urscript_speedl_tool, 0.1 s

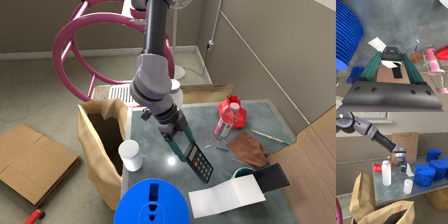R 68 485 248, 45 85 -27, 49 2 87, 62. Camera 623, 1 77 64, 100 -1 0

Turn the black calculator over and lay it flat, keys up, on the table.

speedl(in_tool([-0.004, 0.000, 0.014, 0.00, 0.00, 0.00]), a=5)
rq_move(64)
